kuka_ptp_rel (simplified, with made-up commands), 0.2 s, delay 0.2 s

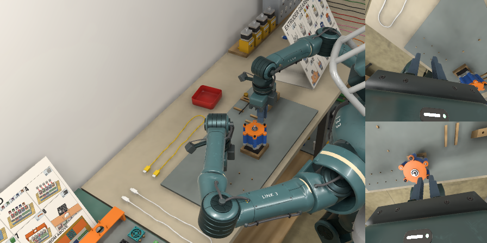R joints 94 17 -83 99 -85 98 -107, 413 -12 153, 0 0 -100, 16 -99 0, 15. L joints 116 65 -108 121 -78 89 -90, 376 266 144, 0 0 -100, 57 -82 0, 29. Torso joints 379. Base. Camera -209 940 1193, 54 -50 -68, -74 -66 -10

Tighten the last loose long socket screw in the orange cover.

R: PTP_REL {A1 -1.46, A2 0.63, A3 -0.74, A4 1.37, A5 -1.72, A6 -1.22, A7 -5.08}
